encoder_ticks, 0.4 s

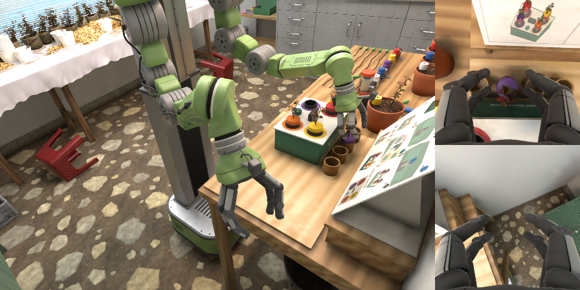R joints 23 4 62 59 143 113 -127, 624 -427 250, 50 -21 -84, -39 -92 0, 61, tips 19 -39 146, 18 39 147, -18 39 146, -18 -39 147. L joints -5 1 56 50 147 102 -117, 643 158 106, 38 0 -92, 0 -100 0, 60, tips 19 38 147, 18 -38 147, -18 -38 146, -18 38 146. Torso joints 729. Base. Camera 803 -691 707, -55 55 -63, 77 63 -11
2308,2098,2758,2717,3673,3334,604,61,19,-39,146,18,39,147,-18,39,146,-18,-39,147,1995,2058,2685,2619,3718,3205,715,60,19,38,147,18,-38,147,-18,-38,146,-18,38,146,729,0,0,2048

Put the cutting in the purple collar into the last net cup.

2308,2098,2758,2718,3673,3334,604,62,19,-39,146,18,39,147,-18,39,146,-18,-38,147,1995,2056,2646,2620,3743,3148,739,61,19,38,147,18,-38,147,-18,-39,146,-18,39,146,729,0,0,2048
